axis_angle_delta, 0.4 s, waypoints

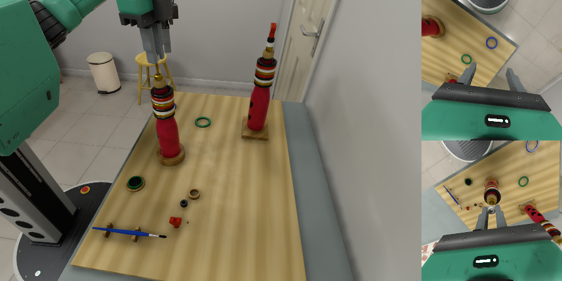R 502 13 337, 1 0 -100, 32 95 1, 17. L 456 283 260, -1 0 -100, -31 95 0, 70. Base. Camera 659 -464 542, -5 73 -69, 100 8 1

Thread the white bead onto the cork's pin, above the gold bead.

right position: 0.0 0.0 -2.8; gripper: 0.0
left position: 0.0 0.0 0.0; rotation: 0.10 -0.96 0.28 0.1
base: 0.0 0.0 0.0
